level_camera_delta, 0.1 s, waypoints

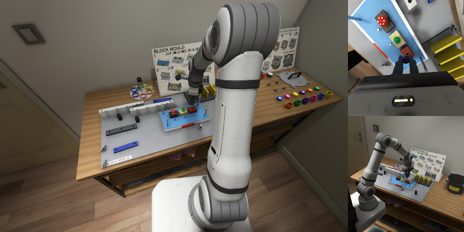R 103 563 566, 0 100 -1, 20 1 98, 16. Base. Camera 678, 0 77 63, 100 0 0

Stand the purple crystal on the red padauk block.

R508524502500501500494 B501500500
